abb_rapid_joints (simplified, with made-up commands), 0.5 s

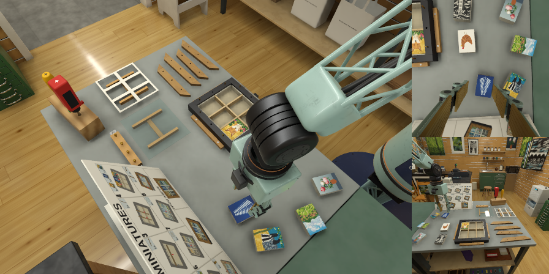R joints 23 36 99 -1 45 -11, 750 -304 912, -1 -1 -100, 19 98 -1, 68. Torso joints 29. Base. Camera 976 -209 1583, -32 -39 -86, -78 62 1
MoveAbsJ [22.6,36.4,99.0,-1.1,45.0,-11.1], v10, fine, tool0;
g_MoveTo 67.9;
Set_torso [29.0];
Set_base [0.0,0.0,0.0];

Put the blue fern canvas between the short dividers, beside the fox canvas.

MoveAbsJ [21.8,37.8,99.6,0.1,42.6,-10.6], v60, fine, tool0;
